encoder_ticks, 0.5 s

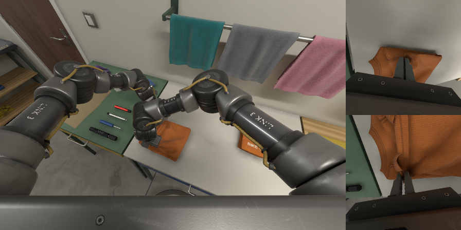R joints 78 -18 -115 82 -64 -20 31, 416 119 900, 19 9 -98, -34 -93 -15, 8. L joints 81 9 -118 62 -47 24 -52, 565 68 899, -17 -35 -92, -33 -86 39, 2. Torso joints 872. Base. Head 0 54. Camera 123 0 1558, 58 0 -81, 0 -100 0
2939,1841,737,2980,1319,1825,2403,8,2965,2154,705,2752,1513,2327,1460,2,872,0,0,2048,2048,2667

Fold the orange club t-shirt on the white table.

2922,1846,727,2971,1346,1808,2385,21,2972,2128,672,2736,1489,2284,1467,18,872,0,0,2048,2048,2667
